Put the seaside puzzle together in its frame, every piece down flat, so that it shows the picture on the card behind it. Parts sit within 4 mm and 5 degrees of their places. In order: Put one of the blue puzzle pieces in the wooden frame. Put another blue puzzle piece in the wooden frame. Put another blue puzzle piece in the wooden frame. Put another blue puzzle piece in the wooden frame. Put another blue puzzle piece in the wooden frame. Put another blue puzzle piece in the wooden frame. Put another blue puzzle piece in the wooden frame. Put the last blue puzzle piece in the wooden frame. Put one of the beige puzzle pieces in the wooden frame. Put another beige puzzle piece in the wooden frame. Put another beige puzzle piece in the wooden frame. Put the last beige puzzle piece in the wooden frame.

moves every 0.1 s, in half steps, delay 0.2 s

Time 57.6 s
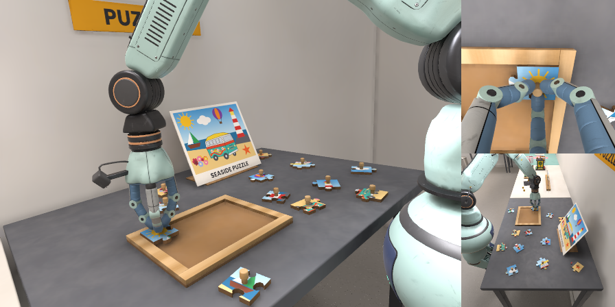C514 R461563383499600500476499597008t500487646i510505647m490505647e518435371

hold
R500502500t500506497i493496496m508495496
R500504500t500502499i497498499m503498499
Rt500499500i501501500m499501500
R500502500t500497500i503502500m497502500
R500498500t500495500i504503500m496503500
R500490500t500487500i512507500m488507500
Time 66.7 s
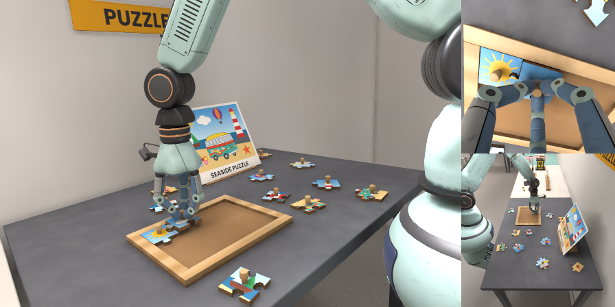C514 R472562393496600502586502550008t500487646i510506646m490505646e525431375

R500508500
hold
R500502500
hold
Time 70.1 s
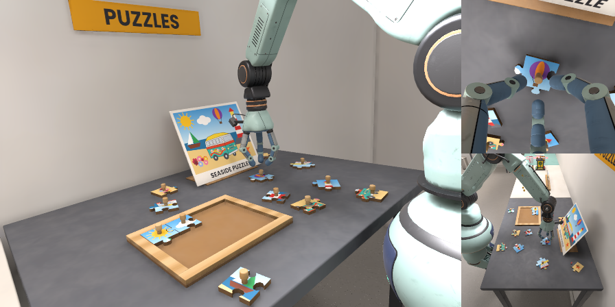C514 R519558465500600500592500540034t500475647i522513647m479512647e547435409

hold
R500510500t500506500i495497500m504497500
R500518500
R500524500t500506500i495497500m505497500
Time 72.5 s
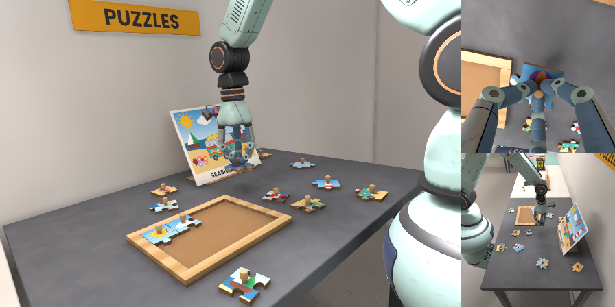C514 R501548434500600501590499544008t500489646i510506646m489506646e544424390

R441508401498496500500
R445516408498496500500
R450526418
R468540445
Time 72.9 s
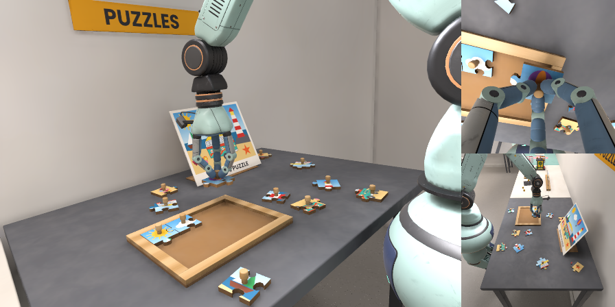C514 R488549412500600501588500547008t500489646i510506646m489506646e539422381

R483550475
R495542493
R500526500
R502512500
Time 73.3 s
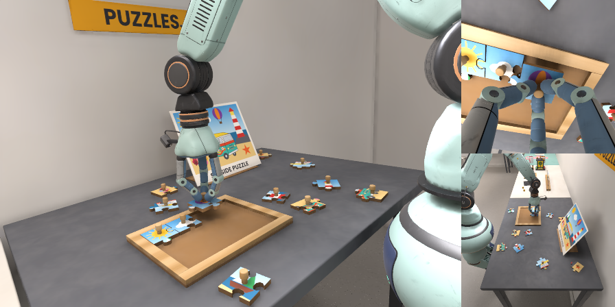C514 R482558402500600500588500547008t500489646i510506646m489506646e531426379

R500504500
hold
hold
R498504502
R498506502498502502500
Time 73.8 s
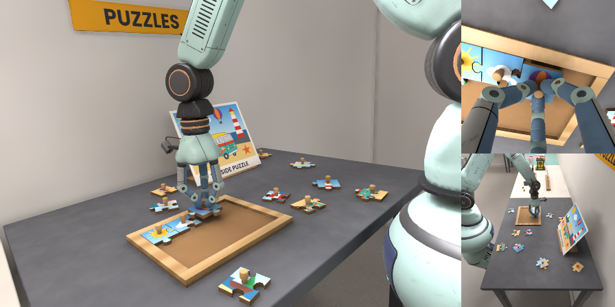C514 R482561402499600500588501547008t500489646i510506646m489506646e530428380

R498506500
R500508500500502500500
R498510500
R498510500
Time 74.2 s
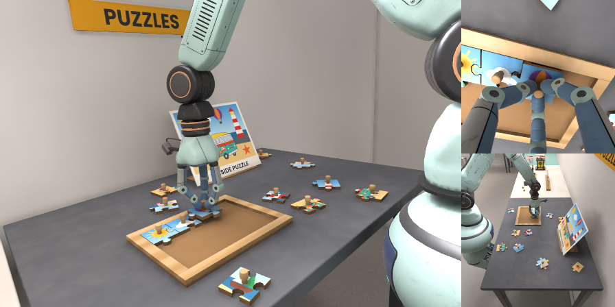C514 R482562402499600499589502546008t500489646i510506646m489506646e529429380

R500510498
R500508498
hold
hold
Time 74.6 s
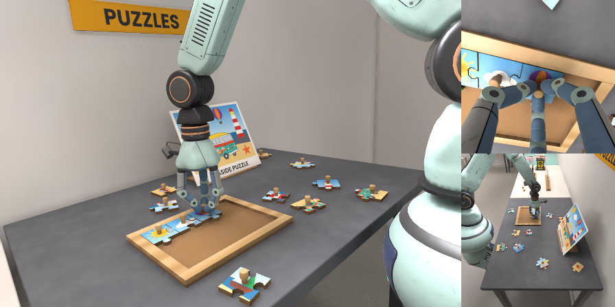C514 R481564402499600499589501546008t500489646i510506646m489506646e528430381

R500502500t500506497i492495496m508496496
Rt500502499i497498499m503499499
Rt500499500i501501500m499501500
Rt500497500i503502500m497502500
R500498500t500495500i504503500m496502500
R500490502t500486500i511506500m488506500
R502474502t500488500i509505500m491505500
R507464503t500492500m494503500
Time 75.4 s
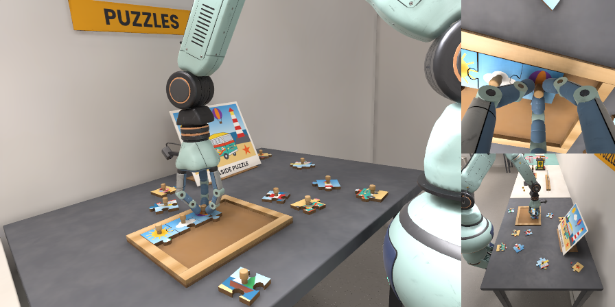C514 R481564402499600499589501546016t500485646i514508647m486508646e528430381

R526458511500504500500
R551460523500508500500
R576470535500516500500
R593482542500522498500
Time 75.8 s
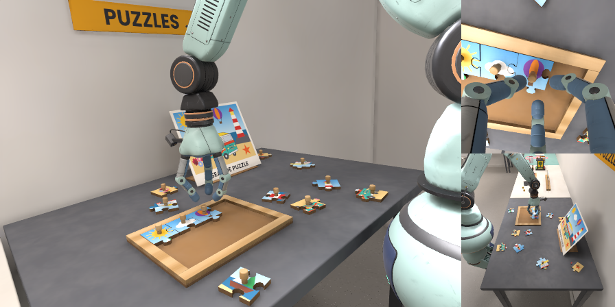C514 R485556404498600500590502544034t500475647i522513647m478512646e533426379

R602488545500526498500
R602492545500528498500
R602494546500530498500
R602498546502530498500
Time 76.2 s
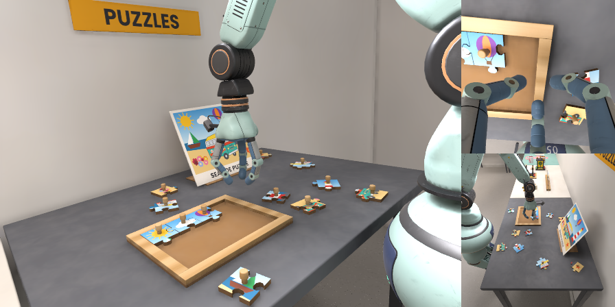C514 R506552413499600499596502528034t500475647i522513647m478512646e544419381

R602500546502532498500
R602502546502530498500
R602506546500528498500
R602508546500526498500
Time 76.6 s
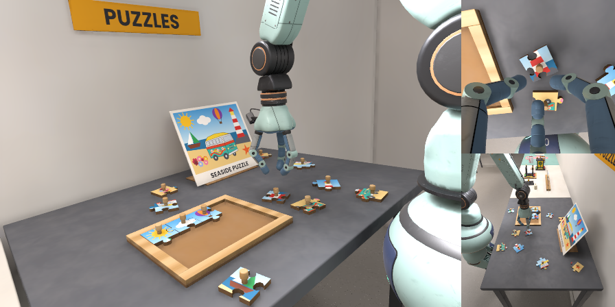C514 R528551424499600500600501505034t500475647i522513647m478512646e554416383

R602510546502524498500
R596512546502518498500
R578518537500510498500
R560524528
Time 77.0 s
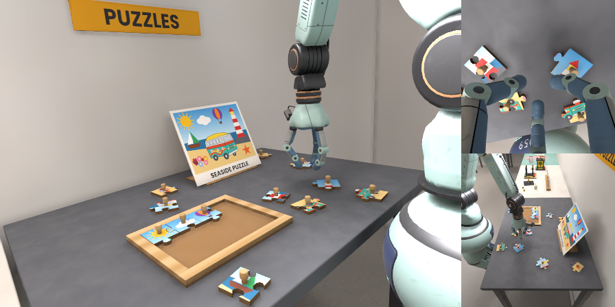C514 R550553434499600500599501487034t500475647i522513647m478512646e562416389

R536524518
R516520507
R505512503
R500506500
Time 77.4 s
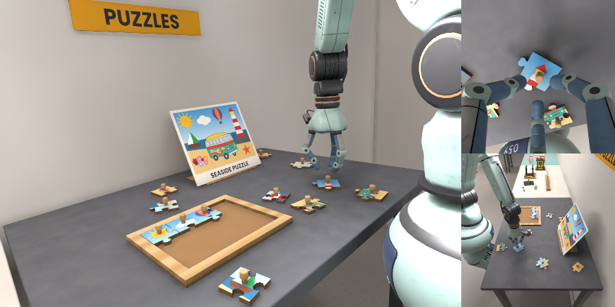C514 R561558439499600499599501484034t500475647i522513647m478512646e566419396

hold
hold
R498508500t500505500i496497500m504498500
R498516500502500500500
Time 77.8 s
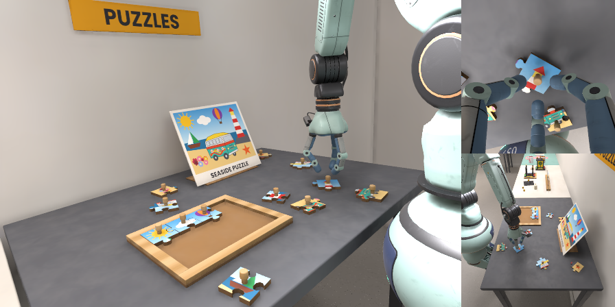C514 R562559439500600500599500484034t500475647i522513647m478512646e566420398

R498522502t500505500i496497500m504498500
R500526500t500505500i495497500m504498500
R500522500t500505500i495498500m504498500
R500514500t500505500i495498500m504498500
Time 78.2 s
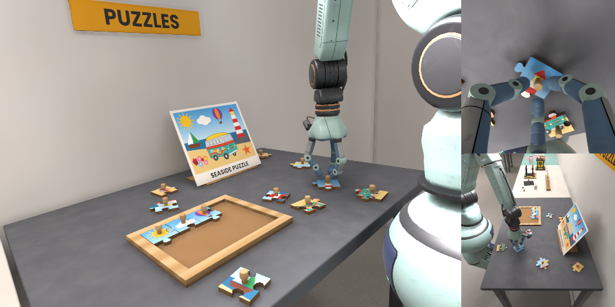C514 R561563439500600500599500484025t500480647i518510647m482510646e565421400

Rt500505500i495497500m504498500
Rt500505500i495497500m504498500
Rt500505500i495497500m504498500
Rm504498500
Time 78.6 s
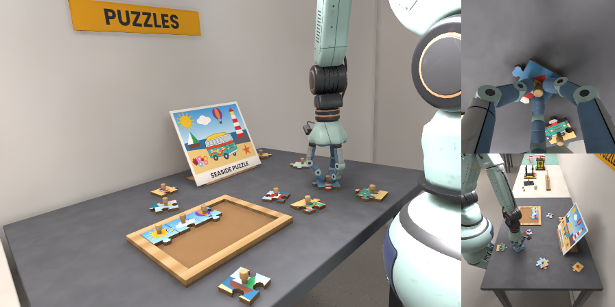C514 R561565439500600500599500484014t500486647i513507647m486508647e564423403

R500490500t500502498i496498497m503498498
R500478500t500505497i492495495m507496496
R500458500t500508496i489494493m510494494
R495442497500496500500t500508496m510494494
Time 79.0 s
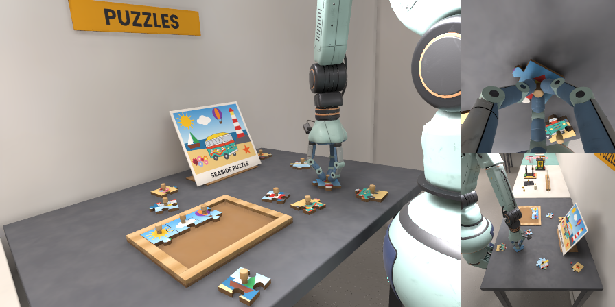C514 R561564439500600500599500484009t500488647i511506647m488507647e564423402

R467438486500486500500
R434444473498476500500i490494494
R410464466498466500500
R395482460500458500500
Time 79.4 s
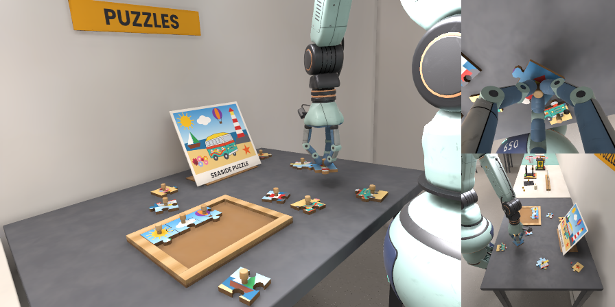C514 R557552437500600501600500491008t500489646i510506646m489506646e565417392

R391492457500452500500
R391496457498450500500
R389500457498448502500
R389504457498450502500
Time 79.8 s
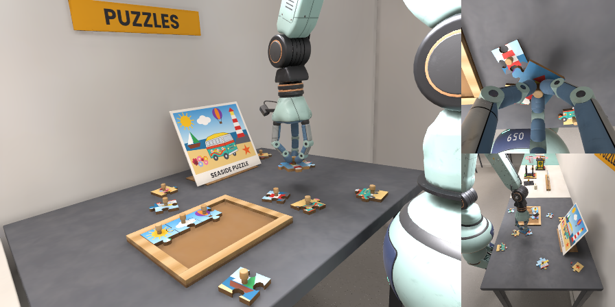C514 R534548428501600501597499523008t500489646i510506646m489506646e560414383

R389506459498454502500
R391510459498458502500
R395516460500466502500
R406526464500474502500
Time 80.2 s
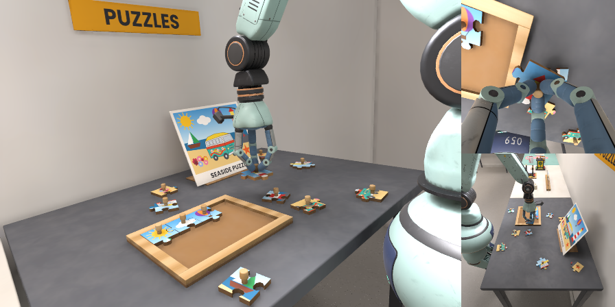C514 R510548419500600500583500556008t500489646i510506646m489506646e550417381

R435542475
R467552488498496502500
R489544496
R498530498
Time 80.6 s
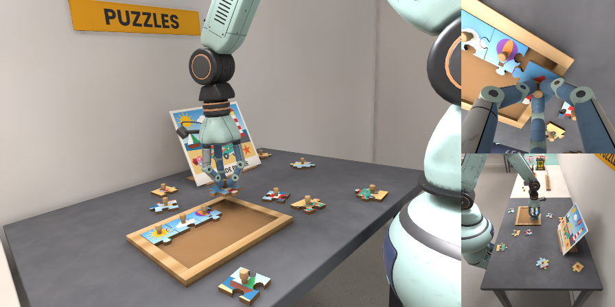C514 R493555412500600501573499569008t500489646i510506646m489506646e539423382

R502514500
hold
hold
R500500500
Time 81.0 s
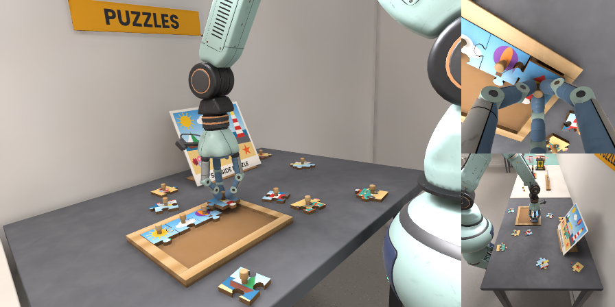C514 R492561412499600500573500569008t500489646i510506646m489506646e534427384

hold
R498502500500502498500
R496504501500504498500
R498508500
R500508500
